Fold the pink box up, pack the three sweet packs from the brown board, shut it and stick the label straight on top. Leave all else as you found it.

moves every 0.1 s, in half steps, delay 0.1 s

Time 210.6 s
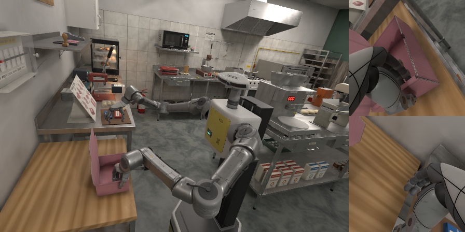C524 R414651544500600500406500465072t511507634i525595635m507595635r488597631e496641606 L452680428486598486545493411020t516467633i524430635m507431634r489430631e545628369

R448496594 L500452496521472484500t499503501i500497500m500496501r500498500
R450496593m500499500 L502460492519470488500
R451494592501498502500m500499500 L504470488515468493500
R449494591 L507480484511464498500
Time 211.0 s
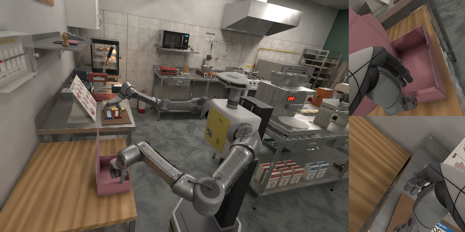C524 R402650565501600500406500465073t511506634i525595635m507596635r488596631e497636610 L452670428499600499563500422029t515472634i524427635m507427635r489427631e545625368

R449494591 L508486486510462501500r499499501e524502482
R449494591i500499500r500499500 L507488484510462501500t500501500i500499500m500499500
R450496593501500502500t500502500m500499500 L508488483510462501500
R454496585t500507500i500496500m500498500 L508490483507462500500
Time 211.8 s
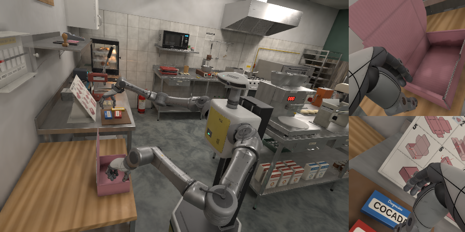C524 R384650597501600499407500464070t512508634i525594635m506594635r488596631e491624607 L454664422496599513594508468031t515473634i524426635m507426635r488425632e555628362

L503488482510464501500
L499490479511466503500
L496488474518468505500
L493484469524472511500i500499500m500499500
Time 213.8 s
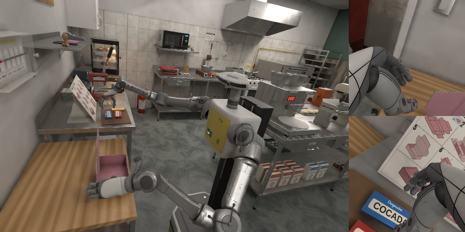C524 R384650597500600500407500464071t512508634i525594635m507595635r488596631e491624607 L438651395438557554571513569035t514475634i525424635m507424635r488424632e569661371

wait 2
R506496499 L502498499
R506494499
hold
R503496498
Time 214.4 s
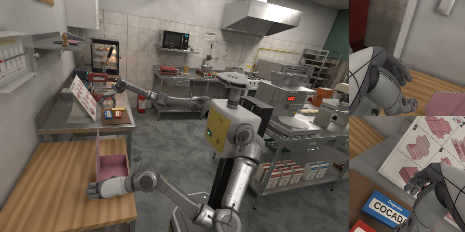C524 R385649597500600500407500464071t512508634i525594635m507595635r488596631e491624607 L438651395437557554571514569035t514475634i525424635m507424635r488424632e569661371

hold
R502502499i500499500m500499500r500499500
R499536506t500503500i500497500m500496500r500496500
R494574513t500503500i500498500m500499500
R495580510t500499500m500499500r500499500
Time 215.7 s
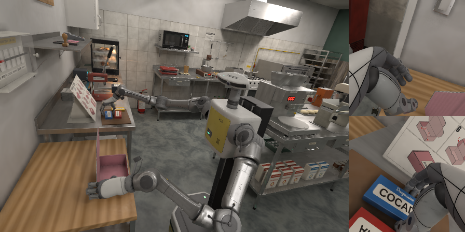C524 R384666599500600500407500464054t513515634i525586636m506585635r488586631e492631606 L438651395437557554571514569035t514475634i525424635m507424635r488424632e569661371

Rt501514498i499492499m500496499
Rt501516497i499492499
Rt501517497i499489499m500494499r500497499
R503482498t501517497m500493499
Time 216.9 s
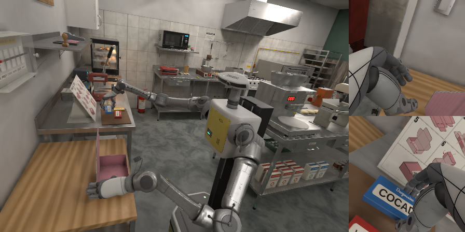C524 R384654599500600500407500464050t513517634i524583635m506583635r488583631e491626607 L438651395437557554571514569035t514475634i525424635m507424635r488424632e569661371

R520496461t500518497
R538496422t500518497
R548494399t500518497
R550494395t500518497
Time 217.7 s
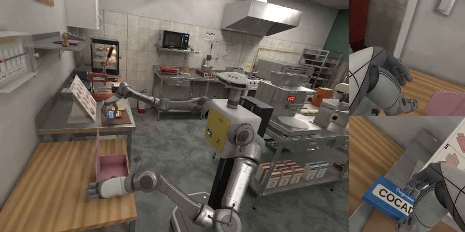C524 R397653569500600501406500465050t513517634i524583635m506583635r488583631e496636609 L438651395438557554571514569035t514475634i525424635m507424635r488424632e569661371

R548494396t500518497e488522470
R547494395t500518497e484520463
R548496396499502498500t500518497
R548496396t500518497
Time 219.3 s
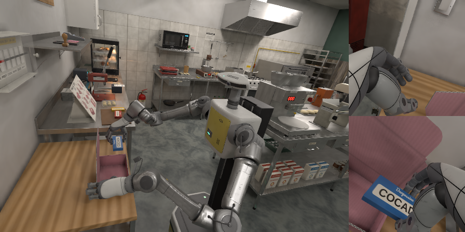C524 R434655481501600500405501468050t513517634i525583635m507583635r488583631e483649562 L438651395437557554571514569035t514475634i525424635m507424635r488424632e569661371

R520540405t499518497e505508429
R518546413t499518497
R513564435t499518497
R506582461t499518497
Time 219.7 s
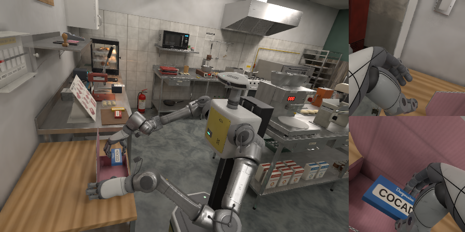C524 R438664460501600500405501469050t513517634i525583635m507583635r488583631e484651546 L438651395437557554571514569035t514475634i525424635m507424635r488424632e569661371

R501596483t499518497i499491499
R499600494t499518497
R500586500t499518497e520532506
R502562503t499518497
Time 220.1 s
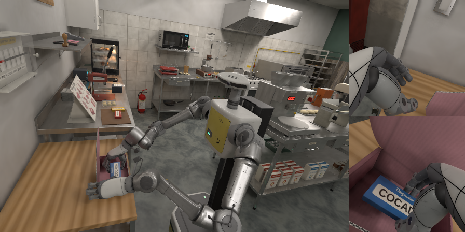C524 R439683454501600500405501469050t513517634i525583635m507583635r488583631e490659543 L438651395437557554571514569035t514475634i525424635m507424635r488424632e569661371

R500530504t499518497
R500510504t499518497
Rt499518497
Rt499518497
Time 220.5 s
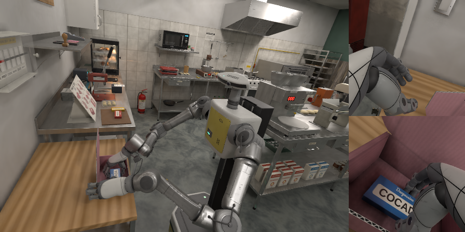C524 R439692454500600500405500469050t513517634i525583635m507583635r488583631e492662544 L438651395437557554571514569035t514475634i525424635m507424635r488424632e569661371

Rt499518497
Rt499518497
R500498504t499518497
R500498507t499518497
Rt499518497
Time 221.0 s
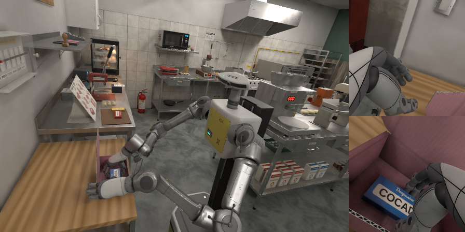C524 R439692454500600500405500469050t513517634i525583635m507583635r488583631e492663544 L438651395437557554571514569035t514475634i525424635m507424635r488424632e569661371

Rt499518497
Rt499518497
Rt499518497
Rt499512498i500494499m500497499r500499500
Rt500503500i500499500m500499500
Rt500499500i500501500m500501500r500501500
hold
Rt500499500i500501500m500501500r500501500
Ri500501500m500501500r500501500
Rt500497500i500504500m500503500r500504500
Ri500503500
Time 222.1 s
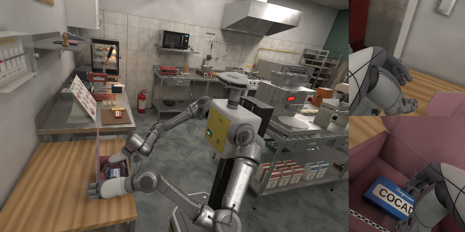C524 R439692455500600500405500469055t513514634i525585635m507585635r488585631e492663545 L438651395437557554571514569035t514475634i525424635m507424635r488424632e569661371

Rr500503500
Rt500500499m500501500
R501484502t500501500i500501500m500502500r500502500
R502442503
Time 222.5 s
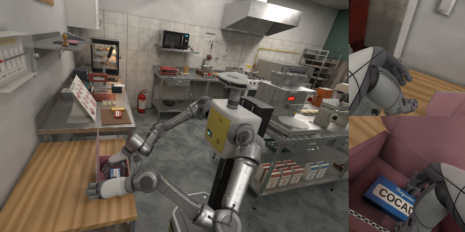C524 R439692455500600500405500469059t512512634i525588635m507588635r488588631e492663545 L438651395437557554571514569035t514475634i525424635m507424635r488424632e569661371

R501404506t500499500i500502500
R502396515t500499500i500501500
R499402532500502500500t500498500i500502500m500502500r500502500e471458511
R493420561t500498500
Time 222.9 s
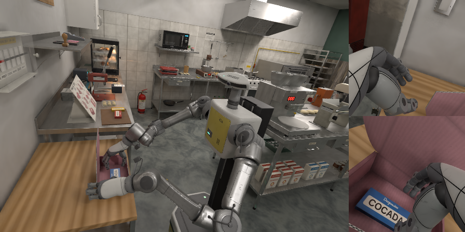C524 R439674456500600499405500469061t512512634i525590635m507589635r488590631e488657544 L438651395437557554571514569035t514475634i525424635m507424635r488424632e569661371

R487434584i500502500r500502500
R485442597502500499500t500498500i500502500m500502500r500502500
R483448601
R481454602502502499500t499497500i500503500m500503500r500503500
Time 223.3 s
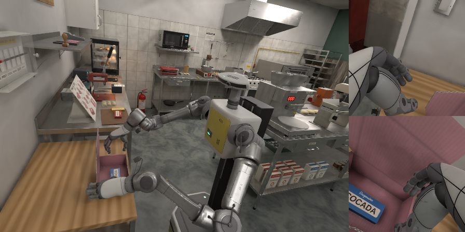C524 R436660474499600499405499469066t512510634i525592635m507592635r488593631e484652555 L438651395438557554571514569035t514475634i525424635m507424635r488424632e569661371

R481460604e498480577
R479470605
R477478609
R474488609
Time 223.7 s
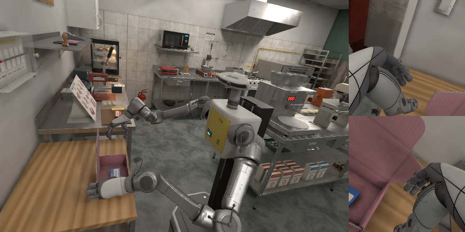C524 R431652496500600500405500470071t512508634i525594635m507594635r488595631e484648572 L438651395437557554571514569035t514475634i525424635m507424635r488424632e569661371

R474492609
R474496609500502500500
R474496609
R474496609
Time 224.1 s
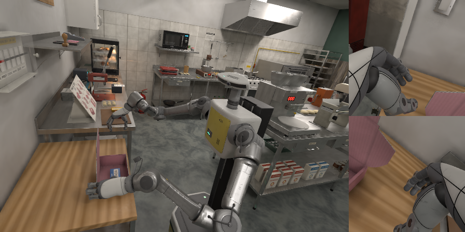C524 R425651519500600500404500471071t512507634i525594635m507594635r488595631e489647589 L438651395437557554571514569035t514475634i525424635m507424635r488424632e569661371

R474496609
R474496609502502499500
R474494609
R474494609
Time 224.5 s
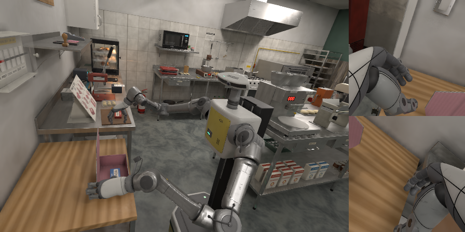C524 R419651542501600500404501471071t512507634i525594635m507594635r488595631e496644603 L438651395437557554571514569035t514475634i525424635m507424635r488424632e569661371

R474496609
R474496609
R474494609501502502500
R473496607
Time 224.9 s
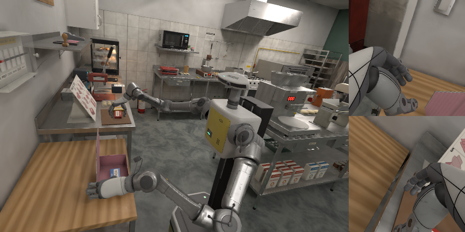C524 R413650566501600500404501471071t512507634i525594635m507594635r488595631e503640614 L438651395437557554571514569035t514475634i525424635m507424635r488424632e569661371

R473496607
R474496606500502500500
R474494606
R474494606
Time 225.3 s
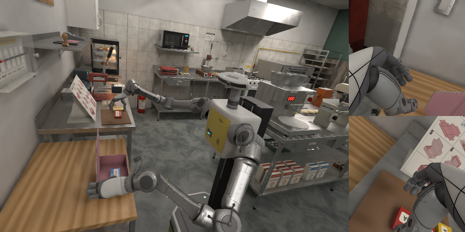C524 R407650589501600499404501472071t512507634i525594635m507594635r488595631e507636621 L438651395437557554571514569035t514475634i525424635m507424635r488424632e569661371

R479494594
R490494551
R498494515
R503496498
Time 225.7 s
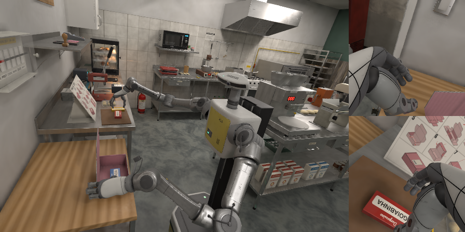C524 R402649605501600499404501472071t512507634i525594635m507594635r488595631e507631623 L438651396437557554571514569035t514475634i525424635m507424635r488424632e569661371

hold
R503510498t500501500i500499500r500499500
R503550501501502502500
R503582501
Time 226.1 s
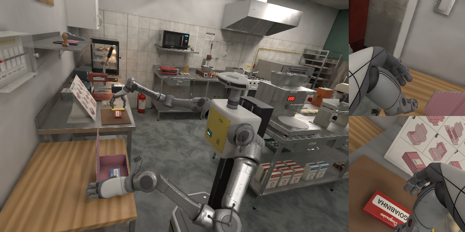C524 R403651605500600500404500473070t512508634i525594635m507594635r488595631e507632623 L438651395437557554571514569035t514475634i525424635m507424635r488424632e569661371

R503576498
R503550498
R503522498
hold
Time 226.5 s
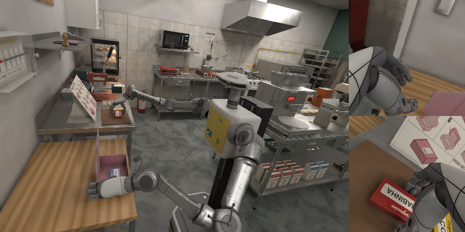C524 R403666605500600500404500473070t512508634i525594635m507594635r488594631e510639623 L438651395438557554571514569035t514475634i525424635m507424635r488424632e569661371

hold
Rt500503500i500497500m500498500r500497500
Rt501505500i500495500m500495500r500495500
Rt501505500i500495500r500495500
Rt501505500i500495500m500495500r500495500
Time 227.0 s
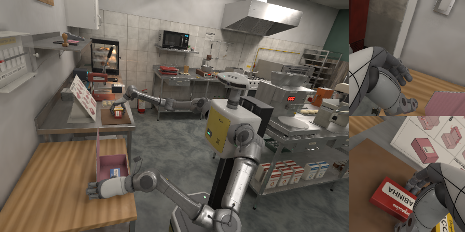C524 R403666605500600500404500473063t512512634i525590635m507591635r488590631e511640623 L438651395437557554571514569035t514475634i525424635m507424635r488424632e569661371

Rt501504500i500495500m500495500r500496500
Rt500500501i500499500m500500501r500496500
Rt500504500i500498500m500501500r500496500
Rt501512499i499493500m500497500r500499500
Rt501518497i499490499m500494499
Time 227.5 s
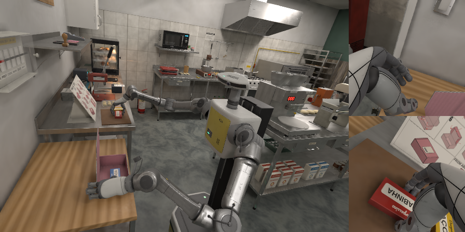C524 R403666605500600500404500473056t513515634i525586635m507588635r488585631e511640623 L438651395437557554571514569035t514475634i525424635m507424635r488424632e569661371

Rt501515498m500495499r500497500
Rt500515498
Rt500515498
R502492499t500515498
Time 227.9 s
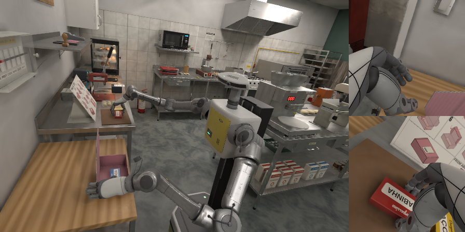C524 R403666605500600500404500473051t513518634i525585635m507585635r488585631e511640623 L438651395437557554571514569035t514475634i525424635m507424635r488424632e569661371

R502478499t500515498r500496499
R503458498t500515498
R503438498t500515498i500491499
R504436500t500515498r500497500
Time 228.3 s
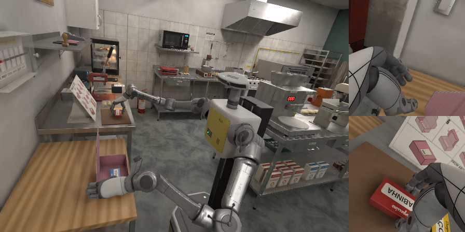C524 R402662605500600500404500473051t513518634i525584635m507585635r488584631e510638623 L438651395438557554571514569035t514475634i525424635m507424635r488424632e569661371

R503458501t500515498
Rt500516497
R502496499t500516497
Rt500515498
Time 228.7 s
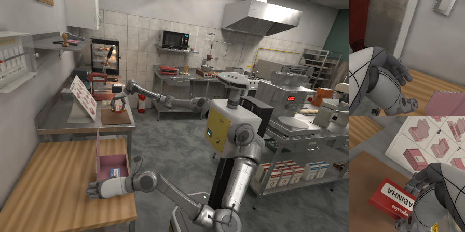C524 R403654605500600500404500473051t513518634i525584635m507585635r488585631e508634623 L438651395437557554571514569035t514475634i525424635m507424635r488424632e569661371

Rt500515498
Rt500515498
R505496497t500515498
R506494494t500515498
Rt500515498
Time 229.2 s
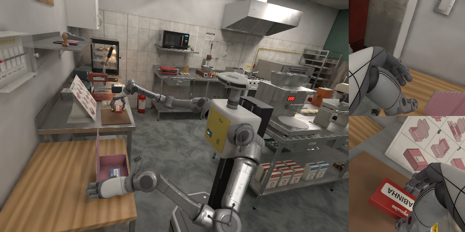C524 R403654605500600500404500473051t513518634i525584635m507585635r488585631e508634623 L438651395437557554571514569035t514475634i525424635m507424635r488424632e569661371

Rt500515497
R503496498t500515497
Rt500515497
R508496486t500515498
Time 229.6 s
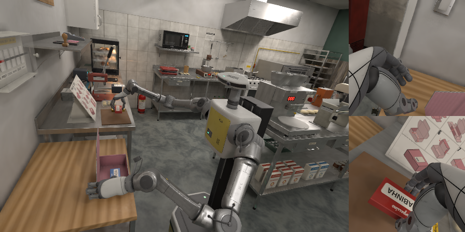C524 R403654604500600500404500473051t513518634i525584635m507585635r488585631e508634623 L438651395437557554571514569035t514475634i525424635m507424635r488424632e569661371

R516496447t500515498
R526494410t500515498
R530494394500498500500t500515498
R530496394t500515498
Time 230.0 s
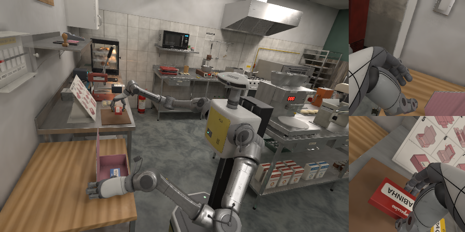C524 R406654594500600500404500473051t513518634i525584635m507585635r488585631e509636622 L438651396438557554571514569035t514475634i525424635m507424635r488424632e569661371

R529496396t500515498
R529496396t500515498
R530494394t500515498
R531494395499498498500t500515498
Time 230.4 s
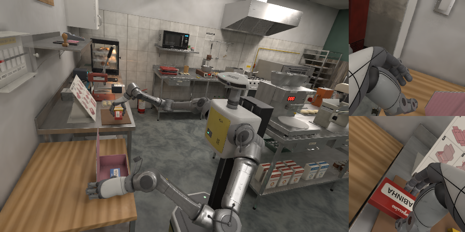C524 R411653572500600501404500473051t513518634i525584635m507585635r488585631e506641618 L438651395437557554571514569035t514475634i525424635m507424635r488424632e569661371

R531494395t500515498r501497499
R529496396t500515498
R529494396t500515498
R528494395t500515497r500497500
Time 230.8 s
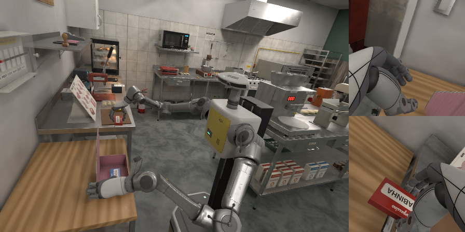C524 R417653549500600500404500472051t513518634i525584635m507585635r489585631e500644609 L438651395437557554571514569035t514475634i525424635m507424635r488424632e569661371

R528496395500498500500t500515497
R531496395t500515498
R531496395497498499500t500515498
R529494396t500515498
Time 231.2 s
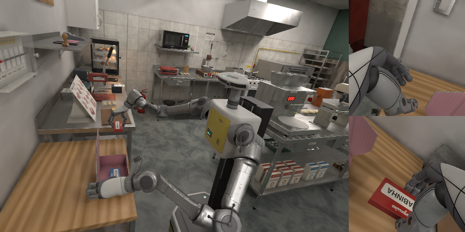C524 R423652527500600501404500472050t513518634i525584635m507585635r489585631e493647596 L438651395437557554571514569035t514475634i525424635m507424635r488424632e569661371

R530494398500498500500t500515498m500498500
R529496396t500515498
R528500398t500515498
R526506399t500515498
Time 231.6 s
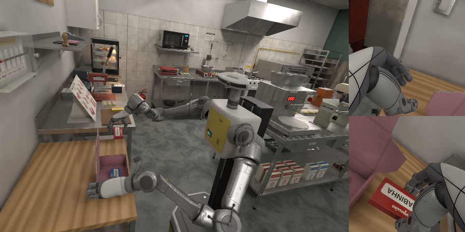C524 R429652504500600500404500471051t513518634i525584635m507585635r489585631e486648580 L438651395437557554571514569035t514475634i525424635m507424635r488424632e569661371

R526512399498498501500t500515498
R525518401t500515498
R524524402t500515498e495504425
R522532403500498500500t500515498e499504427
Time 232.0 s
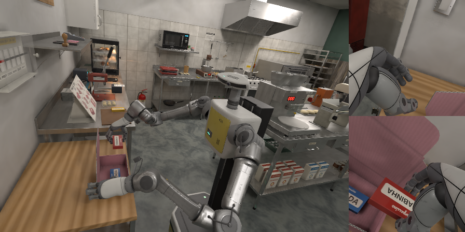C524 R434655482500600500405500470051t513518634i525584635m507585635r489585631e484649562 L438651395437557554571514569035t514475634i525424635m507424635r488424632e569661371

R520536405t500515498e504506427
R518544413498498501500t500515498
R513558430t500515498
R508572452t500515498
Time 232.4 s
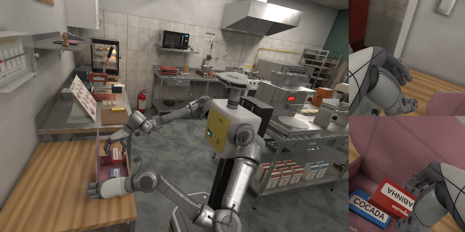C524 R438663462500600501405501469051t513518634i525584635m507585635r489585631e484651547 L438651395437557554571514569035t514475634i525424635m507424635r488424632e569661371

R504586476t500515497
R499590491t500515497
R498574501t500515498
R502550503t500515498
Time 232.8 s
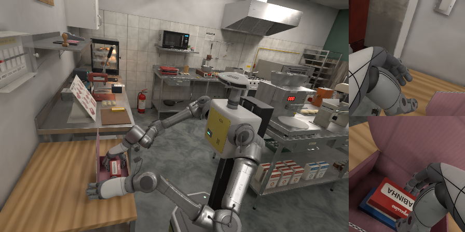C524 R439681454500600501405500469051t513518634i525584636m507585635r489585631e489658543 L438651395437557554571514569035t514475634i525424635m507424635r488424632e569661371

R502522503t500515498
R500504504t500515498
R500498504t500515498
Rt500515498
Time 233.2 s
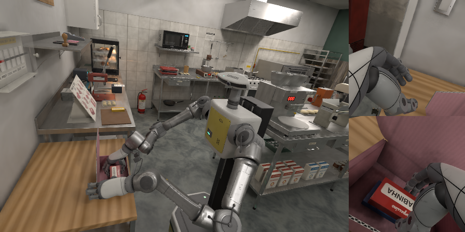C524 R439687454500600500405500469051t513518634i525584636m507585635r489585631e491661543 L438651395437557554571514569035t514475634i525424635m507424635r488424632e569661371

Rt500515498
Rt500515498
R500498504t500515498e495494503
R500500507t500515498
R499498506t500515497
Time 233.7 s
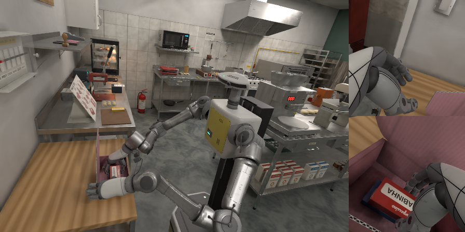C524 R439688454500600500405500469051t513518634i525584636m507585635r489585631e491661544 L438651395437557554571514569035t514475634i525424635m507424635r488424632e569661371

Rt500515497
Rt500515498
Rt500515498
Rt500508499i499495499m500499500r500498500
Rt500501500i500499500m500499500r500499500
Rt500499500i500501500m500501500r500501500
hold
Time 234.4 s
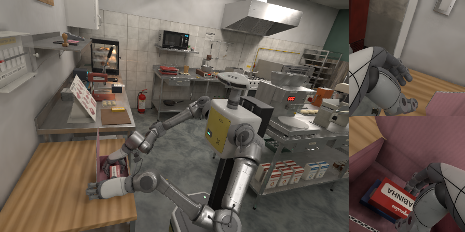C524 R438688455500600500405500469052t513517634i525585635m507586635r489585631e490661545 L438651395437557554571514569035t514475634i525424635m507424635r488424632e569661371

Ri500501500m500502500r500502500
Rt500499500i500501500
Rt500497500i500503500m500503500r500503500
Rm500502500
Rm500501500
hold
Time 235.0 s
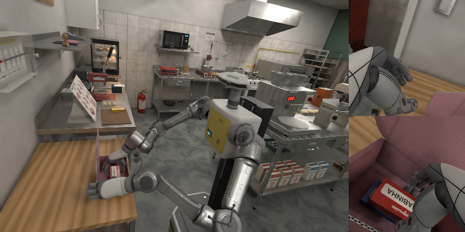C524 R438688455500600500405500469059t513514634i525588636m507589635r489589631e490661544 L438651395437557554571514569035t514475634i525424635m507424635r488424632e569661371

R502478503t500499500i500501500m500501500r500501500
R503438505
R503410512500504500500t500498500i500502500m499502500r500502500
R499408529500510500500r500502500
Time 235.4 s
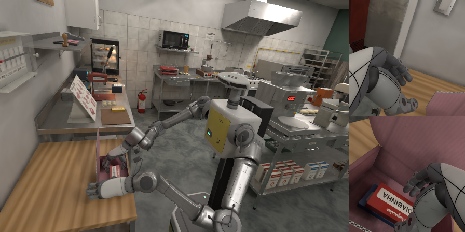C524 R439679455500600500405500469061t512513634i525589636m507590635r489590631e489659544 L438651395437557554571514569035t514475634i525424635m507424635r488424632e569661371

R494418554502518499500t500497500i500503500m500502500r500503500
R488432578502528499500m500502500r500503500e484474527
R485442592500536500500t500497500i500502500m500502500e486480535
R483446601500538500500t500497500i500503500m500503500r500503500
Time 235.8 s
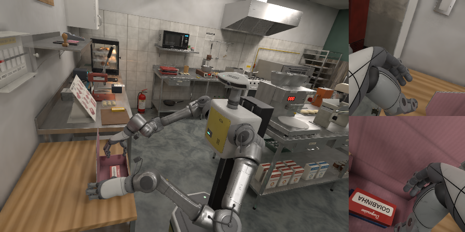C524 R437663467500600500401500485066t512510634i525592636m506592635r489593631e485653547 L438651395437557554571514569035t514475634i525424635m507424635r488424632e569661371

R484452602502538499500m500503500
R481460602502536499500t500497500i500503500m500503500r500503500e490482544
R479470605502532499500e482458573
R475478608502528499500e484446591
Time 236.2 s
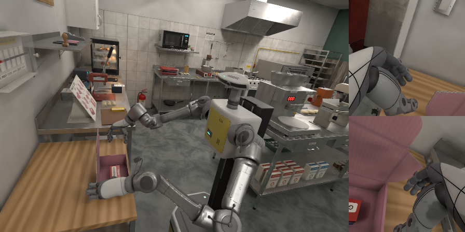C524 R433654488500600499401500511073t511507634i525596636m506596635r489596631e484650556 L438651395437557554571514569035t514475634i525424635m507424635r488424632e569661371

R475484610502526499500e493452590
R475490610502524499500e499452593
R474494609502522499500e502440598
R471496608502522499500e508428599
